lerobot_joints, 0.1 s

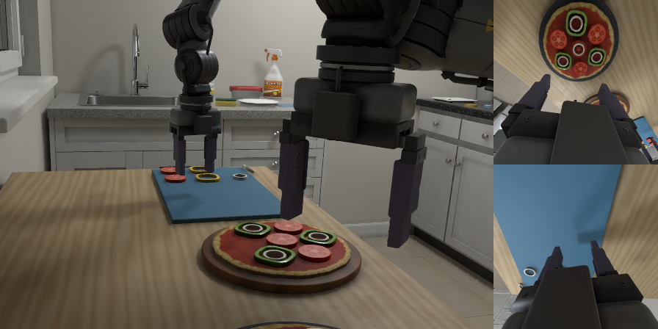R joints 73 55 -121 102 -47 -18 28, 355 -332 931, 0 0 -100, 97 24 -1, 56. L joints -13 16 -11 123 38 -111 18, 333 279 1033, 0 0 -100, 64 -77 0, 94. Torso joints 725. Base. Camera 544 667 1180, -28 -93 -23, -96 28 4
{"right_j1.pos": 72.9, "right_j2.pos": 55.2, "right_j3.pos": -121.4, "right_j4.pos": 101.8, "right_j5.pos": -46.9, "right_j6.pos": -18.0, "right_j7.pos": 28.3, "right_grip.pos": 60, "left_j1.pos": -12.9, "left_j2.pos": 16.1, "left_j3.pos": -10.9, "left_j4.pos": 123.2, "left_j5.pos": 38.2, "left_j6.pos": -111.2, "left_j7.pos": 17.8, "left_grip.pos": 100, "t1.pos": 725.0, "forward.pos": 0.0, "left.pos": 0.0, "turn_left.pos": 0.0}

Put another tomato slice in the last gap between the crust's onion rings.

{"right_j1.pos": 72.9, "right_j2.pos": 60.0, "right_j3.pos": -120.8, "right_j4.pos": 97.3, "right_j5.pos": -45.7, "right_j6.pos": -13.6, "right_j7.pos": 26.6, "right_grip.pos": 60, "left_j1.pos": -12.8, "left_j2.pos": 16.2, "left_j3.pos": -11.0, "left_j4.pos": 123.2, "left_j5.pos": 38.2, "left_j6.pos": -111.3, "left_j7.pos": 17.9, "left_grip.pos": 100, "t1.pos": 724.6, "forward.pos": 0.0, "left.pos": -0.1, "turn_left.pos": 0.0}
